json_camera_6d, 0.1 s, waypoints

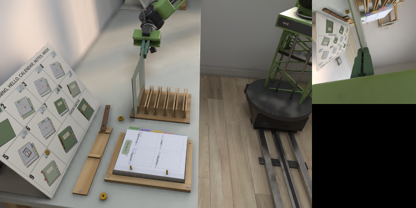R -52 -181 970, -14 81 -57, 99 9 -11, 2. Base. Camera 659, 1 -77 -64
{"arm": {"position": [-0.052, -0.181, 0.970], "rotation": [0.034, 0.575, 0.817, 0.990, 0.092, -0.106], "gripper": 0.002}, "base": [0.000, 0.000, 0.000]}

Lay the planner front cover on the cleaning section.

{"arm": {"position": [-0.053, -0.217, 0.902], "rotation": [0.101, 0.631, 0.769, 0.976, 0.086, -0.199], "gripper": 0.000}, "base": [0.000, 0.000, 0.001]}
